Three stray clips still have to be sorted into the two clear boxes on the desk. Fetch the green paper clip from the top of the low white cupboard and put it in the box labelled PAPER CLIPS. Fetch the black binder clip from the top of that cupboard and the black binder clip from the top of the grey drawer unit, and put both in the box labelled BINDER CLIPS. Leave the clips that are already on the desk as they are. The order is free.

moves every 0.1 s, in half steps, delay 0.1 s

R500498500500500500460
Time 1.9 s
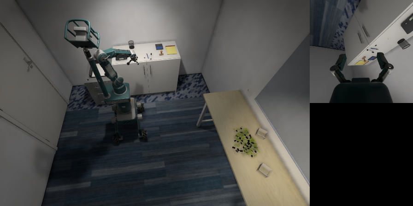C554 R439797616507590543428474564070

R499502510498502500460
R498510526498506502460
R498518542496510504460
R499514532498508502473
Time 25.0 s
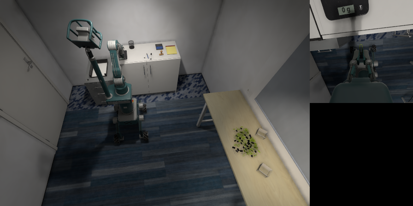C554 R394822671498595531600500506007

B476456457
B474452452
B472448448
B469444445
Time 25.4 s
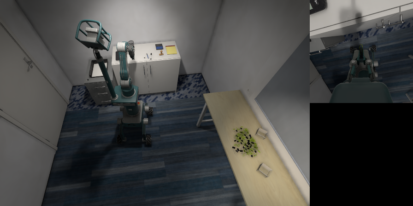C554 R433822661502595531600501492007

B467441443
B467440441
B467439440
B466439439
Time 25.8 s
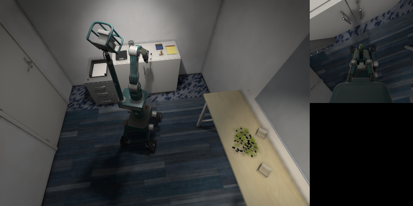C554 R480822641507595530597501475007

B466439440
B468441442
B469443444
B471446447
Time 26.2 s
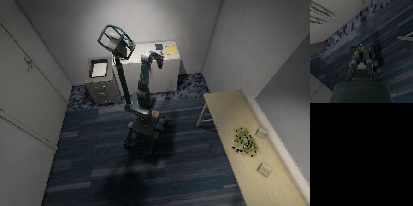C554 R524822612512595528591501458007

B473450450
B476454455
B478459460
B481465465
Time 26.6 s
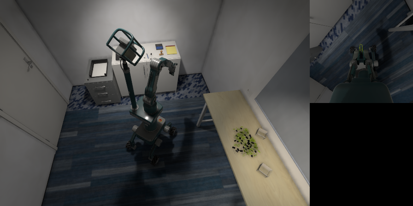C554 R555822582516595526583501445007

B485471471
B489477478
B492483484
B495491491
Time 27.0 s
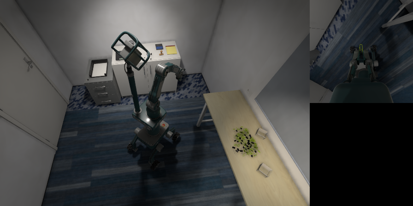C554 R569822566518595525579501438007

B499496496
B503495495
B505488490
B507479483
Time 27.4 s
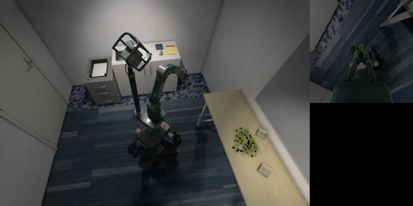C554 R573822562519595524577500436007

B510471477
B513465471
B515459465
B516454459
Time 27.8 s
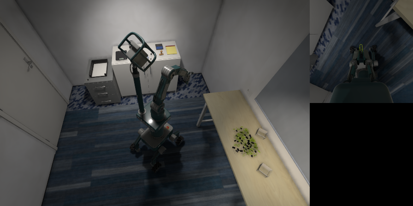C554 R595822550521595523572500430007

B517450455
B519445451
B520441448
B521438445
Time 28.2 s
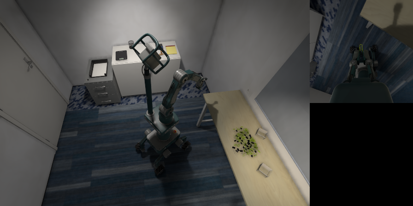C554 R624821530524595520563501422007

B521435443
B522434442
B522433442
B522434442
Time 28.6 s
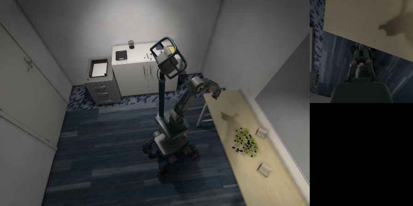C554 R666822490527595515547501411007

B522435443
B521437445
B520440448
B519444451
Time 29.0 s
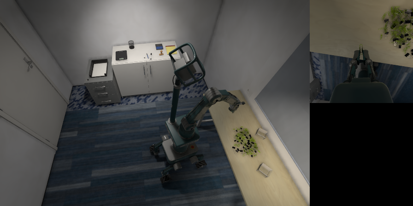C554 R696822448529595510531501405007

B518449454
B516454458
B514459464
B512465470
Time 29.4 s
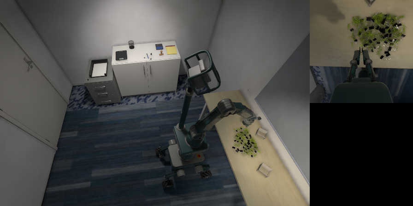C554 R714822412530595506517501402007

B511472475
B508479481
B505486487
B502493494
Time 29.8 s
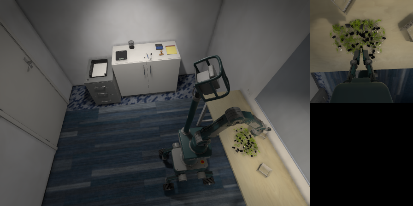C554 R722822393531595504511501401007

hold
hold
hold
hold
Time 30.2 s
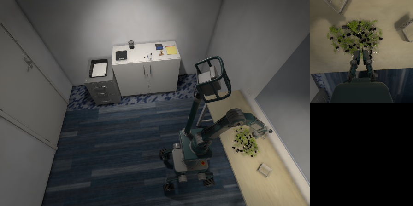C554 R722822392531595504510501400007

hold
R511506509500498500500
R529516521500496500500
R550530532500494498500
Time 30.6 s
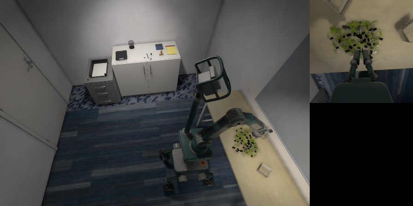C554 R724823393531595504511501401007

R567540543500492498500
R574546550500490498500
R574548550500490498500
R572546544502490498500
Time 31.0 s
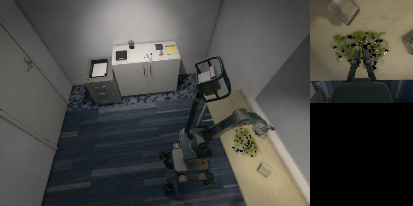C554 R739832403531595505517500402007

R567544541502492498500
R558540534500494498500
R547536525500496498500
R532524514502496498500
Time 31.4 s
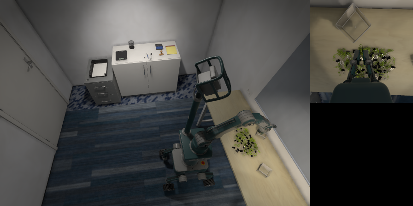C554 R753843411531595507522500403007

R519512508
R508502503
R500500500
hold
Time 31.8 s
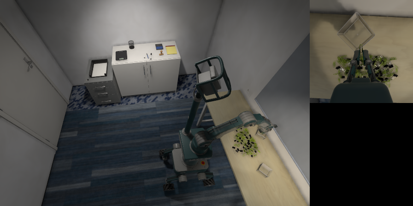C554 R757846413532595508524500403007

hold
R501496490502506500500
R504496479502514500500
R506498465504522500500
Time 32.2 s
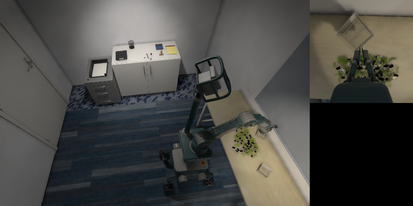C554 R758846411532594507519501402007

R509498457508530501500
R510500450508532501500
R510500450508532501500
R510498450508534501500
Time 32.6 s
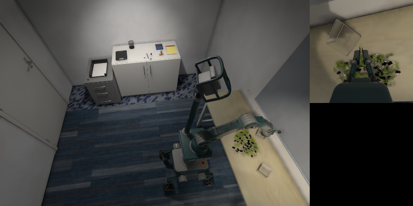C554 R760846403533594505499506400007

R508498451508534501500
R508500451508534499500
R511500452508534499500
R510498450508534501500
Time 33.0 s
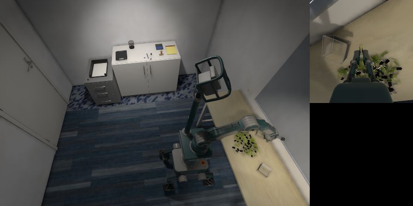C554 R763847391534594503470514406007

R510498450508534501500
R510498450508534501500
R509500453508532501500
R509500455506530499500
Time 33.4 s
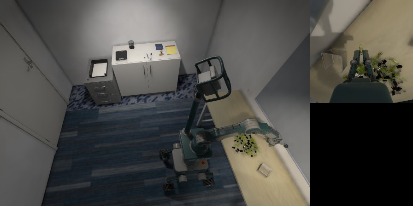C554 R765847380533594501447519418007

R508500461506528499500
R505498471506520499500
R502496484502512500500
R501496492500506500500
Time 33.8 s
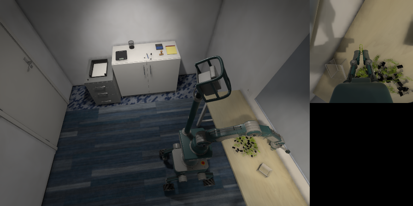C554 R767848374533594499435522428007

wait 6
R498498500
hold
R498496500
R498496500
R496496502
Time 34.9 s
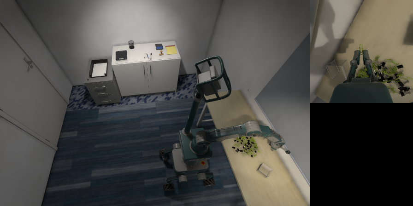C554 R767848374533594498434522428007

R494496515
R492494533498498502500
R489494558496496502500
R485492578496494502500
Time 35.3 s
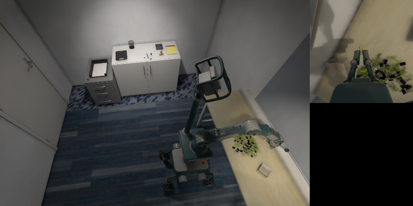C554 R766847379532595498435520427007

R480492589494494503500
R480494589494494505500
R480494589494494505500
R482492587494494503500
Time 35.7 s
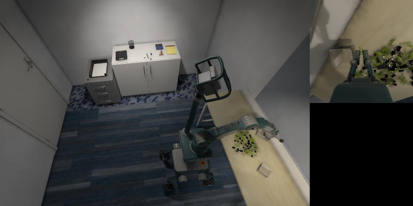C554 R762847401529595495438515423007

R486496584496496502500
R491500578496496502500
R499506563
R505510546
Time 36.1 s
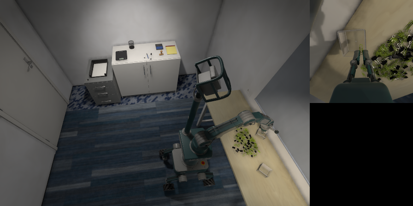C554 R760847418528596493440512421007

R505508530
R504504516
R503498506
R500498500
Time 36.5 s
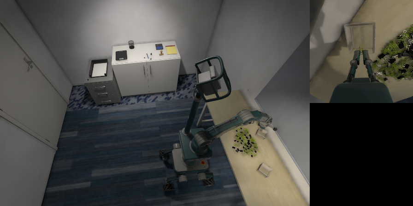C554 R761849423528596493440512421007

hold
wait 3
R498496496
hold
hold
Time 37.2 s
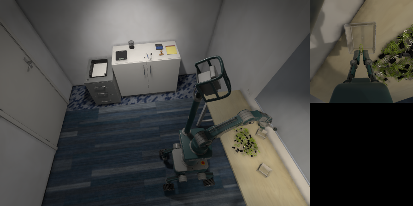C554 R761849423528596493440512421007

hold
R505506493500498500500
R511518489500496500500
R513536488500494500500
R513546492
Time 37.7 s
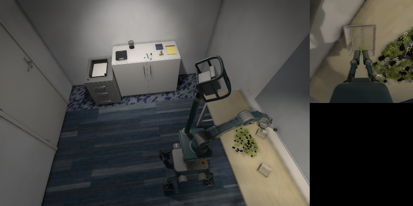C554 R763852422528596493441512420007

R513554492
R511550495
R507538495
R504524496
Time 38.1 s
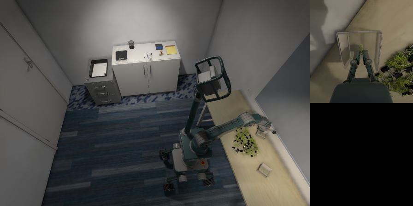C554 R765863421528596494442511419007

R502512498
R500504498500500498507
R500498498
hold
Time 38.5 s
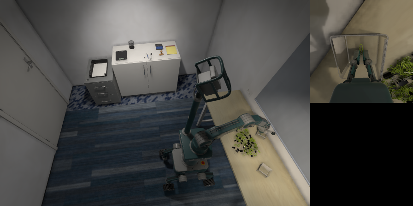C554 R766867420529596493442512419009

hold
hold
hold
R496484498
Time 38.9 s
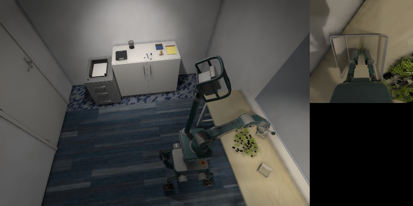C554 R766867420529596493443512419014

R492466501
R486444502
R482428502502500500521
R480422500
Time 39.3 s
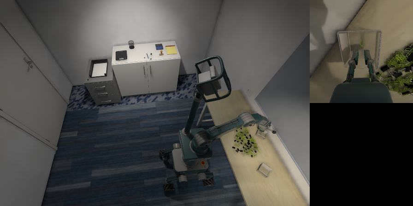C554 R764856421529595494443512419014

R476424499500498502500
R471436493498484500500
R465450490496470498500
R460458486494464499500
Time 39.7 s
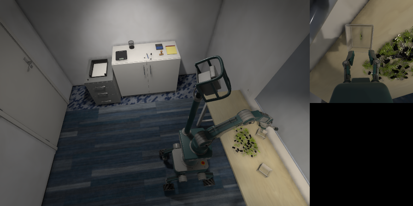C554 R758843420530595496453511413035

R458460485494464499500
R458460483494464499500
R458460483496464500500
R456460483496464500500
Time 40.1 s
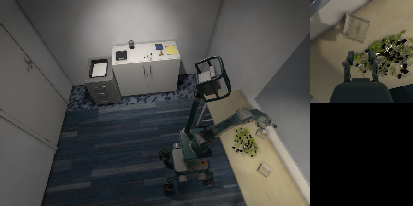C554 R749835417532595500479507403035

R456460483494464499500
R458460485494464499500
R458462485496464498500
R460464484496468498500
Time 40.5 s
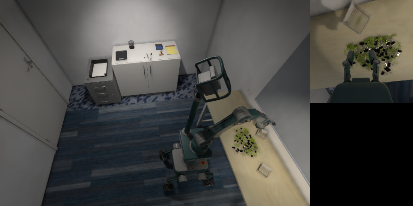C554 R739827414532595505506503400035

R464468486496472500500
R473476491496478500500
R483484494498486500500
R491490495500494500500
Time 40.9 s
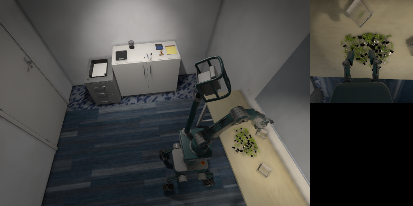C554 R734822412532595508523500403035

hold
hold
hold
B499503502
B498509508
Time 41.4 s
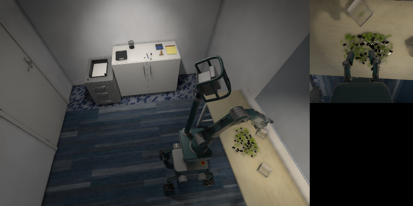C554 R733822411531595508524500403035

B496518516
B494527525
B491535534
B488543542
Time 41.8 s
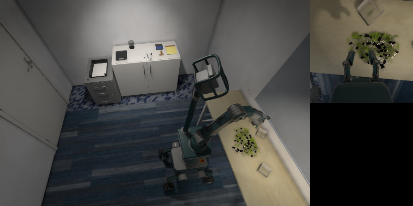C554 R728822427531595510529501404035

B486549548
B485554553
B483558558
B482562562
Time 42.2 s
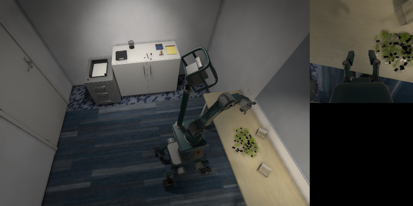C554 R712822463529595514542500409035

B481564564
B481565565
B480565565
B481564563
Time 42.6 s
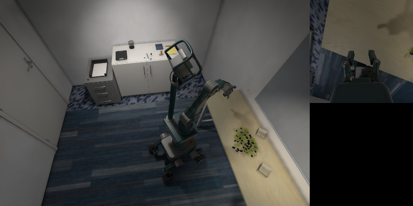C554 R677822517526595520560500420035

B482561560
B484557557
B485551552
B487545545
